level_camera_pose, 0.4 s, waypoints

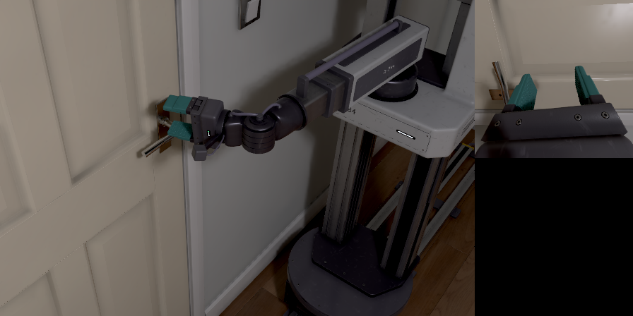R -114 756 996, -95 2 30, -6 -99 -13, 64. Camera 1905, 2 66 75, 100 -2 0
R472689499405502530494401487064

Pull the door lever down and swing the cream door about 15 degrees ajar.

R472716499
